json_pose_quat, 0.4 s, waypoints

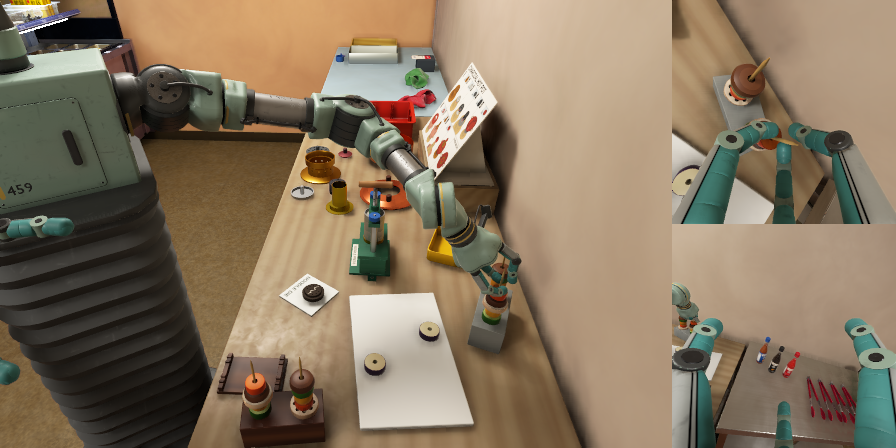R 500 -5 506, 63 77 -7, 76 -63 -14, 142, tips 0 -82 147, 71 41 147, -71 41 147. L 478 721 171, 32 56 -76, 44 63 64, 15, tips 0 15 147, 14 -8 147, -14 -8 147. Base. Camera 886 129 764, -73 38 -57, 47 88 -2
{"right": {"position": [0.500, -0.005, 0.506], "rotation": [0.334, -0.681, -0.269, -0.593], "gripper": 0.142, "thumb": [0.000, -0.082, 0.147], "index": [0.071, 0.041, 0.147], "middle": [-0.071, 0.041, 0.147]}, "left": {"position": [0.478, 0.721, 0.171], "rotation": [0.075, 0.271, 0.899, 0.336], "gripper": 0.015, "thumb": [0.000, 0.015, 0.147], "index": [0.014, -0.008, 0.147], "middle": [-0.014, -0.008, 0.147]}, "base": [0.000, 0.000, 0.000]}

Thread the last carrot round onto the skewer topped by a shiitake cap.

{"right": {"rotation": [0.334, -0.681, -0.269, -0.594]}, "left": {"position": [0.475, 0.720, 0.170], "rotation": [0.077, 0.270, 0.900, 0.334], "gripper": 0.009, "thumb": [0.000, 0.013, 0.147], "index": [0.011, -0.006, 0.147], "middle": [-0.012, -0.007, 0.147]}}
